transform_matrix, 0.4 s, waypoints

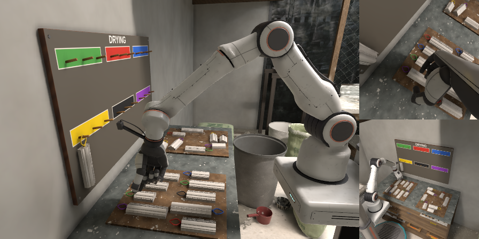R 710 87 883, 22 51 -84, 3 -86 -51, 33, tips 22 29 160, 22 104 162, 9 62 105, -14 57 94, -30 56 84. Base. Camera 490 741 1382, 9 -94 -32, -100 -9 -1
matrix: 0.976 0.026 0.217 0.710 -0.090 -0.858 0.505 0.087 0.199 -0.513 -0.835 0.883; gripper: 0.033; thumb: 0.022 0.029 0.160; index: 0.022 0.104 0.162; middle: 0.009 0.062 0.105; ring: -0.014 0.057 0.094; little: -0.030 0.056 0.084
base: 0.000 0.000 0.000

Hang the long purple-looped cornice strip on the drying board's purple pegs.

matrix: 0.997 -0.080 0.011 0.687 -0.081 -0.993 0.086 0.088 0.004 -0.087 -0.996 0.846
